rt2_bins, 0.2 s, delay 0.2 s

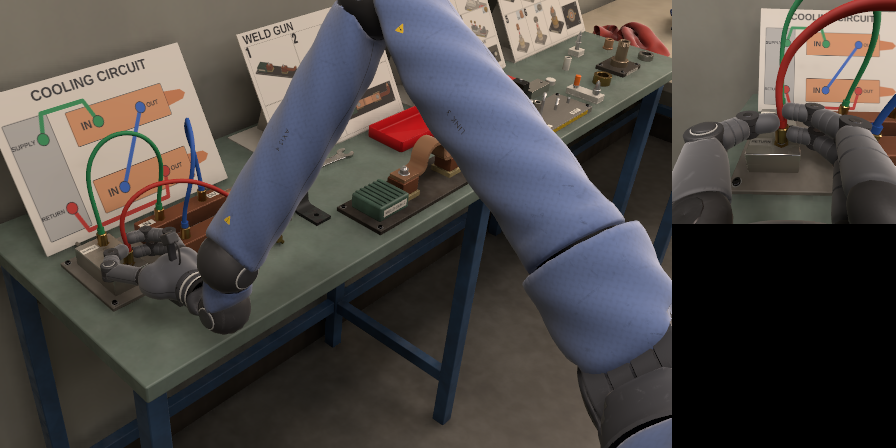R 800 -677 79, 79 -60 -9, -61 -79 -4, 4, tips 0 -16 159, 15 6 161, -15 14 160. Base. Camera 362 337 856, 7 -83 -56, -99 -11 5

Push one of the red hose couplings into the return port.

0 128 128 125 128 128 128 255 128 128 128 128 128 128 128 128 128 128 128 128
